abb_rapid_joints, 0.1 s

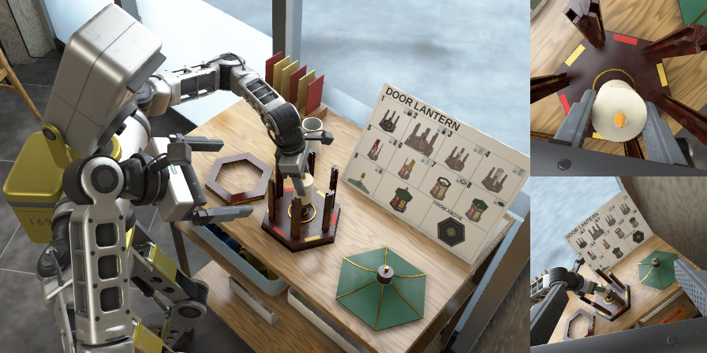R joints 113 60 -39 124 -76 91 59, 322 -167 547, 73 49 -48, 43 -87 -24, 110. L joints 68 48 -67 115 -112 92 49, 451 181 148, 25 -5 -97, -21 -98 0, 46. Torso joints 415. Base. Camera 410 -696 1133, -4 67 -74, 100 5 -1
T_ROB_R: MoveAbsJ [113.2,59.9,-38.7,124.5,-76.1,91.4,58.5], vmax, fine, tool0;
T_ROB_R: g_MoveTo 110.0;
T_ROB_L: MoveAbsJ [67.8,48.4,-66.8,114.6,-112.4,91.9,48.8], vmax, fine, tool0;
T_ROB_L: g_MoveTo 46.5;
Set_torso [414.7];
Set_base [0.0,0.0,0.0];

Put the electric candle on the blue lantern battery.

T_ROB_L: MoveAbsJ [67.2,48.6,-67.0,114.4,-112.8,91.4,48.7], vmax, fine, tool0;
T_ROB_L: g_MoveTo 37.0;
